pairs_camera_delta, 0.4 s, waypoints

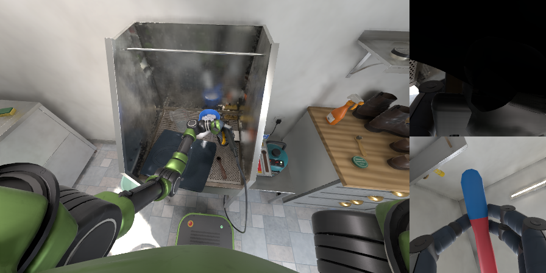R 681 410 581, 16 -94 -30, -94 -5 -35, 13, tips 0 -14 144, 12 17 146, -12 15 146. L 166 -3 795, 88 46 14, 47 -74 -48, 0, tips 0 -5 141, 12 1 140, -12 -13 143. Base. Head 5 55. Camera 1655, 0 -57 -82

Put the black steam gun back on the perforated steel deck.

R: position x=+0 y=+0 z=+0 grip=-13 thumb thumb_x=+0 thumb_y=+17 thumb_z=-7 index index_x=+0 index_y=-18 index_z=-7 middle middle_x=+0 middle_y=-14 middle_z=-6 | L: position x=+8 y=+33 z=-12 rotation rx=-2.8 ry=+7.0 rz=-5.3 thumb thumb_x=+0 thumb_y=-10 thumb_z=-5 index index_x=+0 index_y=+18 index_z=-14 middle middle_x=+0 middle_y=+13 middle_z=-4 | base forward=+0 left=+0 turn_left=+0.0 | head pan=-0.1 tilt=+0.0
